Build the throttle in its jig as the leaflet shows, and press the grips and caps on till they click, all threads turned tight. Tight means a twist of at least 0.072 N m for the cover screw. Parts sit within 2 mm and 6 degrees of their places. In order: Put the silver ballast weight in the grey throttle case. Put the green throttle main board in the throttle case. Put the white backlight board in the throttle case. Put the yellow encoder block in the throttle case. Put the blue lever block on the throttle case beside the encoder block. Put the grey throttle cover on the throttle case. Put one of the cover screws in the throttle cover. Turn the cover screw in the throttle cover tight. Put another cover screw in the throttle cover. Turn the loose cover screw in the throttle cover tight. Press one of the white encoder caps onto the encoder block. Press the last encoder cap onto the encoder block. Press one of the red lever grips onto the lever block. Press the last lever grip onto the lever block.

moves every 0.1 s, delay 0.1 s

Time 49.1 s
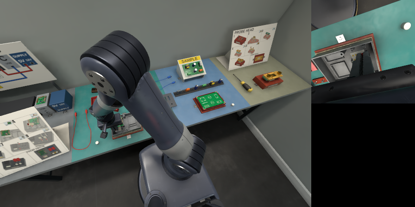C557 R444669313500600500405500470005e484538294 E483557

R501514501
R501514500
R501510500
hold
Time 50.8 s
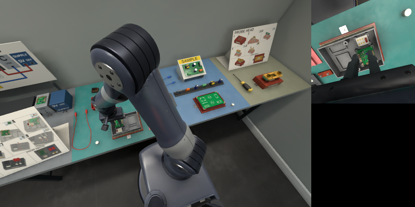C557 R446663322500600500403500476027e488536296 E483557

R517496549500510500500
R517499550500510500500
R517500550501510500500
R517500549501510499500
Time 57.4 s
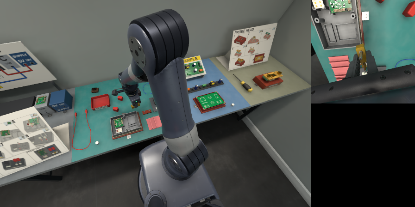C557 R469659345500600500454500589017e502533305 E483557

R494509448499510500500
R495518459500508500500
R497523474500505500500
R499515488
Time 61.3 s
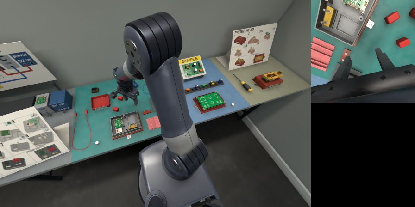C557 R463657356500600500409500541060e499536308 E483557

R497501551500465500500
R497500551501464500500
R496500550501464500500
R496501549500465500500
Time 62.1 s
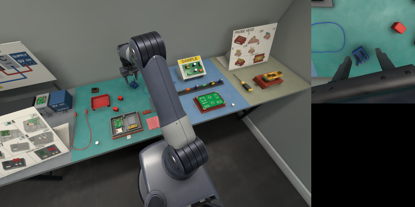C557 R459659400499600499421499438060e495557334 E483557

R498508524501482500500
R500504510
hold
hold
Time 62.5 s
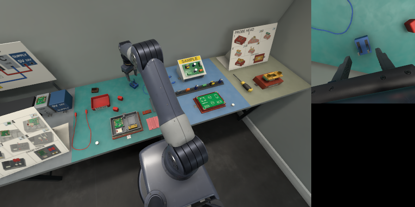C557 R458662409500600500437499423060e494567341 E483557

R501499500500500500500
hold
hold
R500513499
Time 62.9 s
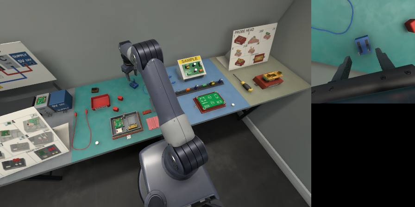C557 R458662409500600500437499423060e494567341 E483557

R499528499
R499535499
R500532499
R501526499
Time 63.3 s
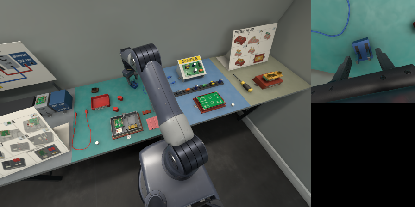C557 R458674409500600499437499423060e492572343 E483557

R501518500
R501508500
hold
R501499499
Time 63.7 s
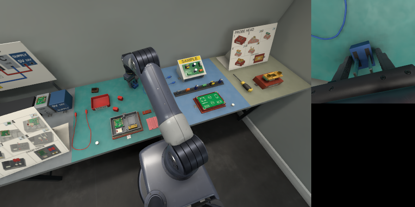C557 R458681409500600500437500423060e491577345 E483557

R501499499500500500460
R501499499500500500460
R501499499501500500460
R501499500501500500460
R500499500500500500490
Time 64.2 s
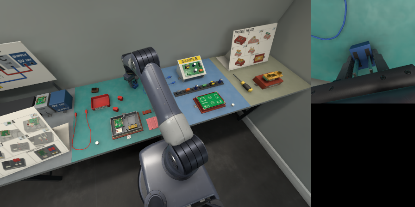C557 R458681409500600500437500423044e491576345 E483557

R501499499500500500490
R501499499500500500490
hold
hold
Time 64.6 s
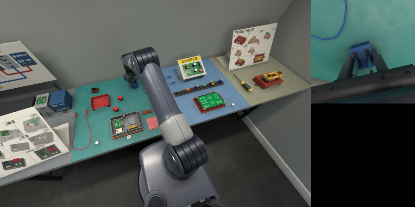C557 R458681409500600500437500423043e491576345 E483557

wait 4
R501498499
hold
hold
R501499499
hold
R501496499
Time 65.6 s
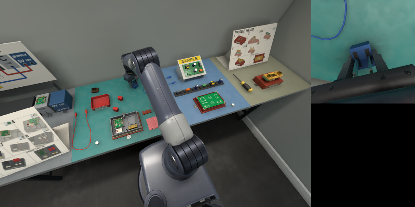C557 R458680409500600500437500423043e491576345 E483557

R501482499
R501467498
R501457492500502500500
R502455483500504500500
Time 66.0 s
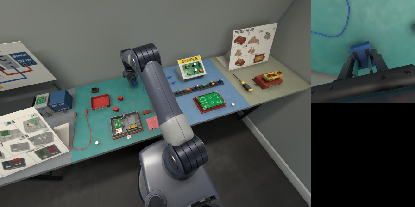C557 R458671408500600500436500423043e492572343 E483557

R503463468500506500500
R503478455499509500500
R503488449499511500500
R504494446500512500500
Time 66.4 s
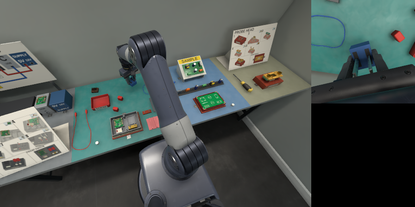C557 R459658393500600500428500431043e495556332 E483557

R503496445500512500500
R503496446499511500500
R504496447499511501500
R504497446500511501500
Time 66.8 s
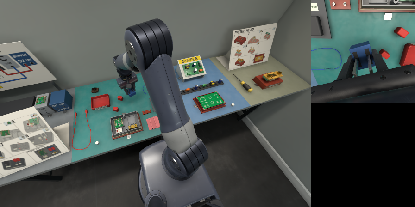C557 R460656369500600500417500445043e497543319 E483557

R503497447500511500500
R503499447499512500500
R504506448499511500500
R504514452499510500500
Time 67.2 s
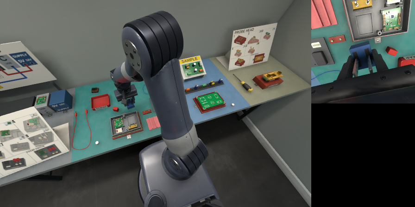C557 R461656346500600500408500461043e499535305 E483557

R502522467499507500500
R501527481500504500500
R501518492
R501505498500501501500
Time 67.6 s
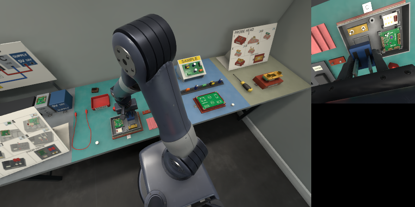C557 R462666333500600500405500469043e496535302 E483557

hold
hold
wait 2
R501500501
hold
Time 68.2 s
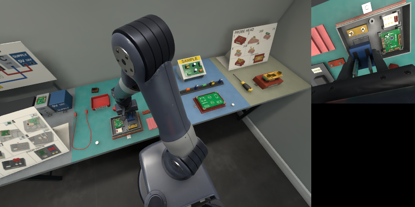C557 R462666333500600500405500470043e495535303 E483557

hold
hold
R500511499500499500500
R500521499
R500521500
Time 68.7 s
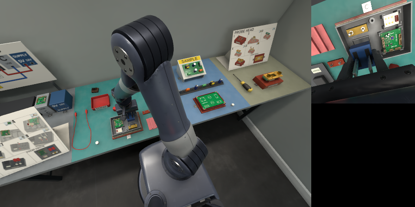C557 R462668334500600500405500469043e494537304 E483557

R501516500
R501512500
R501509500
R501505500
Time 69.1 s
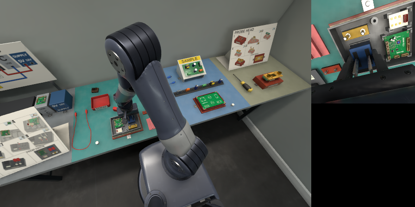C557 R462676334500600500405500469043e489541309 E483557

hold
hold
R501501499500500500510
R501501499500500500507
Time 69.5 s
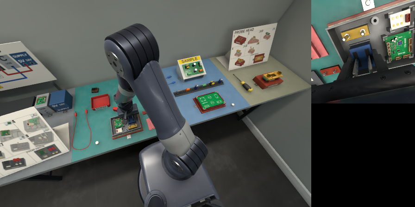C557 R462677334500600500405500469044e488542309 E483557

hold
hold
R501491500
R501476500
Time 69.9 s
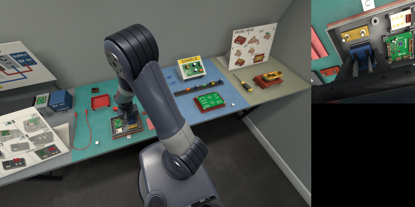C557 R462677333500600500405500469050e488542310 E483557

R501462500
R502454500
R509456507500500500506
R521465519
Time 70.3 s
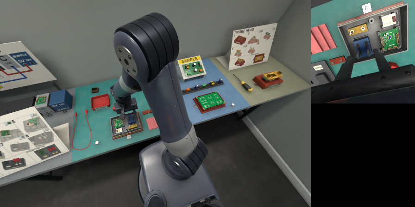C557 R462661334500600500405500469050e497534301 E483557

R530481528
R535496532500501500500
R538505534
R538509535
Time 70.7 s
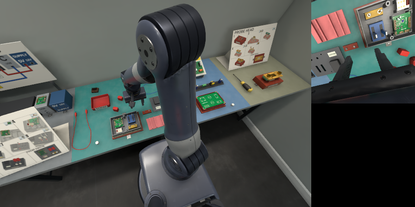C557 R475654346499600500405499470056e507530301 E483557

R537511534
R537512534500501499500
R536516533
R534522531
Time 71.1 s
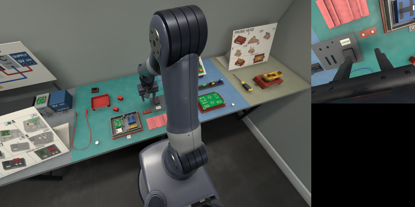C557 R491659362499600499404499471056e511534311 E483557

R527527524
R517530515
R509524507
R503511502
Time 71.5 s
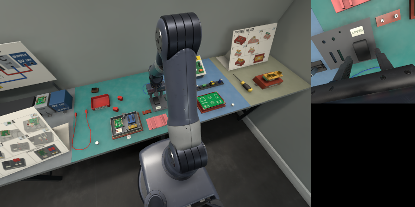C557 R501671370500600499404499471056e514541324 E483557

hold
R500499500
hold
R500504500
R499513500
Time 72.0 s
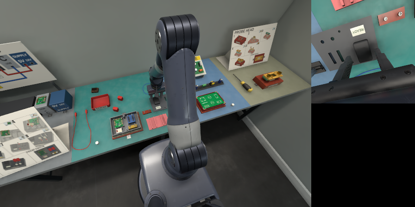C557 R502673371500600500404500471056e514543326 E483557

R499518500
R500515499
R501509499
R501503499
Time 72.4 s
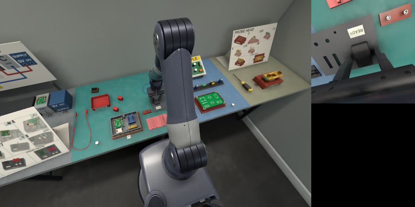C557 R501679371500600500404500471056e513547330 E483557

hold
R500500499
R500500499500501500460
R500500499500501500460
R501499500500500500460
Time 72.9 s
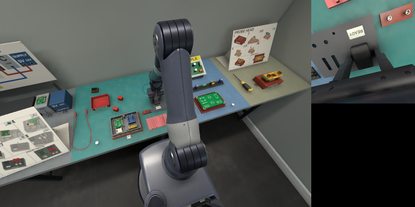C557 R501680371500600500404500471052e512547331 E483557

R501499500500500500460
R501499500500500500490
R500499499500500500490
R500499499500500500490
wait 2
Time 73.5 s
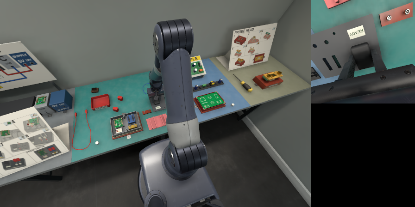C557 R501680371500600500404500471039e512547331 E483557

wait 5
R501499499
hold
hold
R500483499
R500466499
R499455497
R495452494
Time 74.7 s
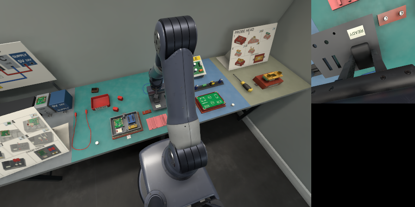C557 R501673371500600500404500471039e514543326 E483557

R484458486
R473468476
R466480470
R463488468
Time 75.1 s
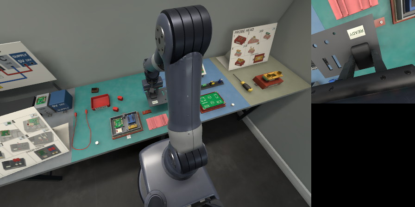C557 R494655365500600500404500471039e514533311 E483557

R462493466500499501500
R461494466
R461494466
R461495466499500500500
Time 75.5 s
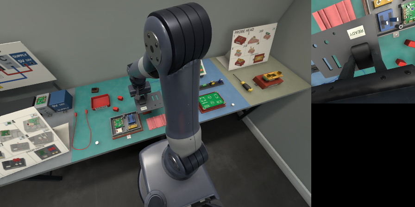C557 R477651350500600500404500471039e509530302 E483557

R461499466
R461504467
R470513475
R481519484
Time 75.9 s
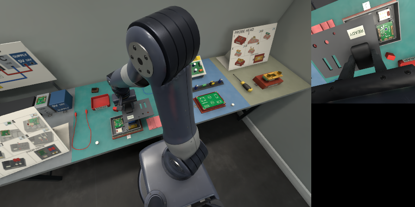C557 R460651336500600500404500471039e503530296 E483557

R491514492
hold
hold
hold
